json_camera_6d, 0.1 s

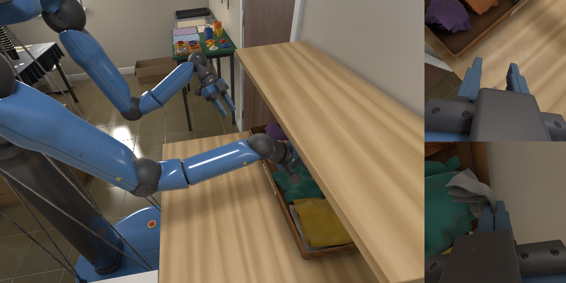R 318 65 748, 84 22 50, 47 -76 -45, 6. L 63 -120 914, 54 84 11, -69 51 -51, 39. Base. Camera 668, -8 -76 -65
{"right": {"position": [0.318, 0.065, 0.748], "rotation": [-0.279, -0.608, 0.743, 0.470, -0.761, -0.447], "gripper": 0.006}, "left": {"position": [0.063, -0.120, 0.914], "rotation": [0.483, -0.202, -0.852, -0.691, 0.510, -0.513], "gripper": 0.039}, "base": [0.000, 0.000, 0.000]}

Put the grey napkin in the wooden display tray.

{"right": {"position": [0.308, 0.073, 0.753], "rotation": [-0.278, -0.603, 0.747, 0.483, -0.760, -0.434], "gripper": 0.000}, "left": {"position": [0.063, -0.120, 0.914], "rotation": [0.483, -0.202, -0.852, -0.691, 0.510, -0.513], "gripper": 0.039}, "base": [0.000, 0.000, 0.000]}
